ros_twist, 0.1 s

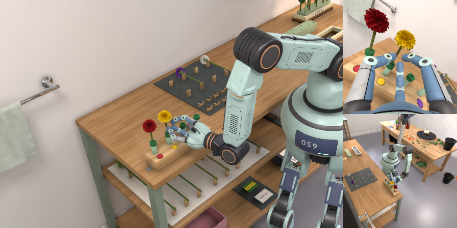R 297 -441 133, -13 -99 -2, -99 13 2, 14, tips 0 -18 146, 10 7 146, -12 8 146. Base. Camera 1223 197 1001, -67 -46 -59, -51 86 -10

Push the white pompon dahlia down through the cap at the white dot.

twist: {linear: {x: -0.138, y: 0.099, z: 0.051}, angular: {x: 0.26, y: 0.11, z: -0.10}}
gripper: {position: 0.018}
thumb: {thumb_x: 0.000, thumb_y: 0.000, thumb_z: 0.000}
index: {index_x: 0.000, index_y: 0.000, index_z: 0.000}
middle: {middle_x: 0.000, middle_y: 0.000, middle_z: 0.000}
cmd_vel: {linear: {x: 0.000, y: 0.000}, angular: {z: 0.00}}
